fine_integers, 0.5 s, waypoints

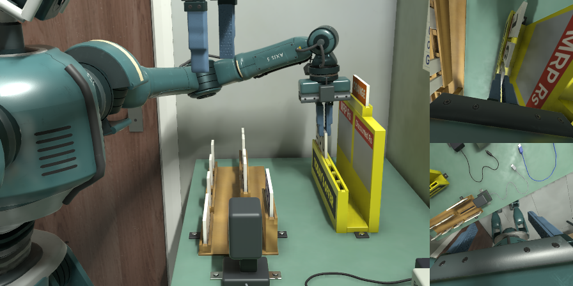R 352 -8 398, 0 0 -100, 0 -100 0, 110. L 448 528 151, 4 1 -100, 96 26 4, 5. Base. Camera 560 -674 495, -29 91 -30, 96 29 -3
35182,-789,39834,-31391,5,-9,11000,44822,52823,15072,18865,24749,490,523,0,0,0

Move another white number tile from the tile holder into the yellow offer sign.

35207,-756,39825,-31395,4,-4,11000,44867,52802,15002,18940,24838,357,2538,-34,10,2
